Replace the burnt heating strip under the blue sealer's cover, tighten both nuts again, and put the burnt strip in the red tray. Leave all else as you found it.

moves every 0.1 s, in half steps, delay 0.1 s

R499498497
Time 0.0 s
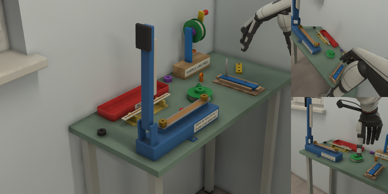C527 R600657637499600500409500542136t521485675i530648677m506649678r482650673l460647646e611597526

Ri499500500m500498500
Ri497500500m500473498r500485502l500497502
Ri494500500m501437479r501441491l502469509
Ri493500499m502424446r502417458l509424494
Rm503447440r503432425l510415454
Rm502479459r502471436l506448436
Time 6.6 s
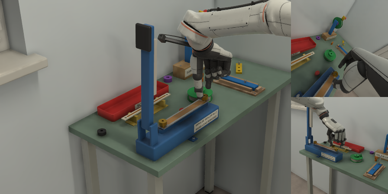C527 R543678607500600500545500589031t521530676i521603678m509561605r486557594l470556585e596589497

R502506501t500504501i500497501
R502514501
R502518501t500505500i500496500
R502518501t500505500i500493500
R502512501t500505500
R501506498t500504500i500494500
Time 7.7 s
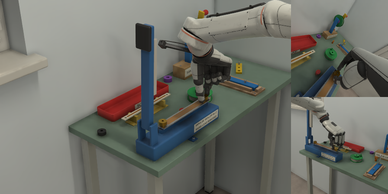C527 R543683608500600500545500589011t522543677i522589679m509561605r486557594l470556585e595589499

Rt501504499i501494498r500500499l500500499
Rt501512496i502487495m500500496r500500496l500500497
R501500498500496500500t502520493i503480492l501501496
R500500500500472500500t501521493i503478492m500500495r500500496l501501496
R500498500500448500500m500500495r500500496l501501496
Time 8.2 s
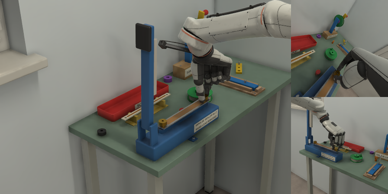C527 R543683608500600500544500590007t522545676i522586678m509562603r486557591l470556582e596589498

R501498498500438500500t502520494r500500496
R501498498500436500500m500500496r500501496l501501497
R501498498501442503500m500500496r500501496l500501497
R501498498501448503500
R501500498501454503500m500500496r499501496l500501497
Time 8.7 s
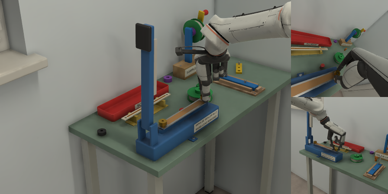C527 R543683608501600499492501600007t522545676i522586678m509562596r486558585l470558577e602588491

R501500498499458502500
R501498498500460500500m500500496r499501497l500501497
R501500498500460500500
R501500498499458502500m500501497r500502498
R501500498499458502500
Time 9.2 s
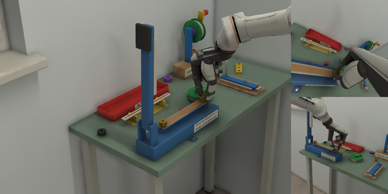C527 R543683608501600500449501586007t522545676i522586678m509563590r486559580l469559573e602589491

R501500498499458502500
R501500498499454502500
R501500498499450502500
R501500498499460502500
hold
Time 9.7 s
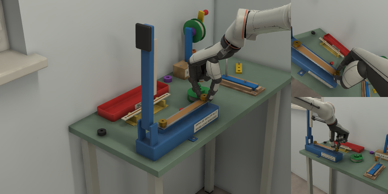C527 R543683608501600501418500557008t522545676i522586678m509563589r486560579l469559572e601589498

R501500498497496501500
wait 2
Rt501510497i502489497
Rt500499500i500499500
Ri500501500
Rt500499500i500501500
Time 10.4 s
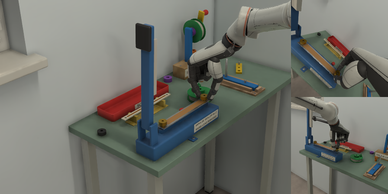C527 R543683608500600500415500553010t522544676i522587679m509563589r486560579l469559572e600589499

Rt500498500i500501500
Rt500497500i499502500
Rt500492500i499509499m500499506r500500504l501498504
Rt500487500i500516499r500498505l500498504
Rt500484500i500517499m500497507r500498510l501497505
Rt500483500i500516500m500499508r500498507l501498507
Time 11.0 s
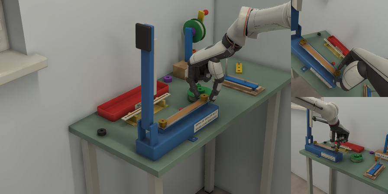C527 R543683608500600500415500553023t522535677i521597678m509562594r486559583l469557575e600589499

Rt500483500i500515500m499500509r500500505l501500505
Rt500489500i500511500r500500503l500500504
Ri500506500m500501504r500500503l500500503
hold
Rr500499502
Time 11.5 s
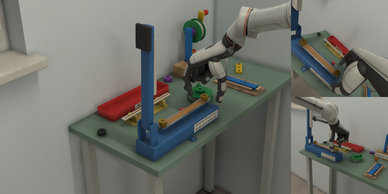C527 R543683608500600500415500553055t522514677i521619678m509562605r486558592l469556584e600589499

hold
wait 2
R534496478
R560494456
R544494452
R514498455
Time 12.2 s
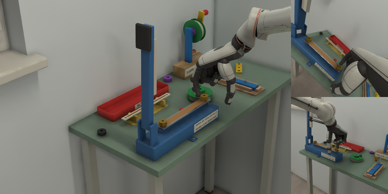C527 R550682602500600501415499553059t521513677i521624678m509562606r486557594l470556584e602589493

R519500460i501491501
R536498470i500489501
R538500499i499490500
R525500524i499496500
R513500538498500499500i500501500
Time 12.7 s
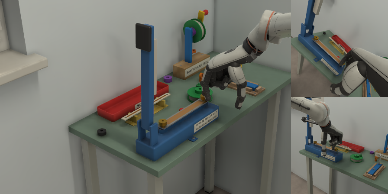C527 R557682597500600501415499553054t521513677i522616678m509562606r486557594l470556584e604589485

R501500542
R485500538i499507500
R470500529i499512500
R465500500i499513500
R468500475i500511500
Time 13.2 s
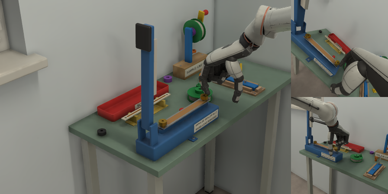C527 R554682605500600500415501553056t522514677i520621678m509562606r486557594l470556584e602589495

R480500458
R492500454i502498500
R515500458i503493500
R533498471i502490501
R534498497i500489501
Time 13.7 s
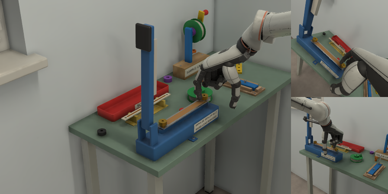C527 R553682596500600500415500553060t521513677i523627677m509562606r486557594l470556584e604588487

R526500522i499492500
R516502540i497495500
R505502547i497501500
R486500540i497506500
R469500526i498510500
